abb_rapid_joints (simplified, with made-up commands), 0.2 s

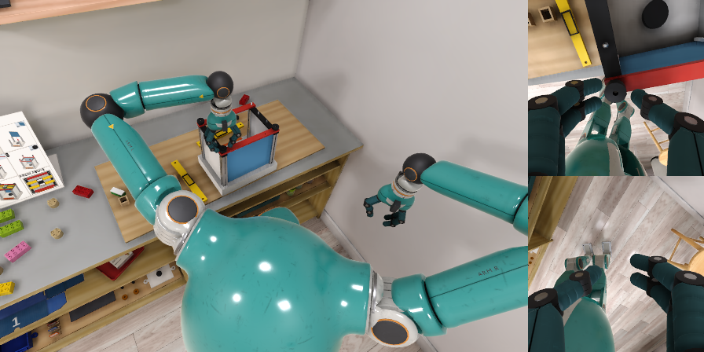R joints -18 139 36 130 128 -62 145, 298 -242 264, 3 1 -100, -6 -100 -1, 31, tips 0 -25 145, 12 23 147, -12 23 147. L joints 96 87 -73 118 -72 91 1, 375 289 272, 0 0 -100, 62 -79 0, 31, tips 0 25 146, 12 -23 146, -12 -23 146. Torso joints 488. Base. Camera -240 -3 1001, 59 13 -79, 32 -94 8
T_ROB_R: MoveAbsJ [-17.9,139.3,35.8,129.5,127.5,-62.4,145.1], v10, fine, tool0;
T_ROB_R: g_MoveTo 30.8;
T_ROB_R: Set_thumb [0.0,-24.5,145.2];
T_ROB_R: Set_index [11.5,23.4,146.6];
T_ROB_R: Set_middle [-11.5,23.4,146.6];
T_ROB_L: MoveAbsJ [95.9,86.6,-73.4,117.7,-71.6,91.0,0.7], v10, fine, tool0;
T_ROB_L: g_MoveTo 31.1;
T_ROB_L: Set_thumb [0.0,25.1,145.6];
T_ROB_L: Set_index [11.5,-22.8,146.2];
T_ROB_L: Set_middle [-11.5,-23.4,146.4];
Set_torso [487.8];
Set_base [0.0,0.0,0.0];

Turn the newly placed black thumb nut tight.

T_ROB_R: MoveAbsJ [-17.6,139.1,35.8,129.6,127.5,-62.6,145.2], v10, fine, tool0;
T_ROB_R: g_MoveTo 30.5;
T_ROB_R: Set_thumb [0.0,-23.8,145.2];
T_ROB_R: Set_index [11.5,22.8,146.3];
T_ROB_R: Set_middle [-11.5,22.9,145.9];
T_ROB_L: MoveAbsJ [98.7,87.1,-76.8,117.8,-71.0,89.8,29.8], v80, fine, tool0;
T_ROB_L: g_MoveTo 30.8;
T_ROB_L: Set_thumb [0.0,25.0,145.7];
T_ROB_L: Set_index [11.5,-22.7,146.1];
T_ROB_L: Set_middle [-11.5,-23.5,146.3];
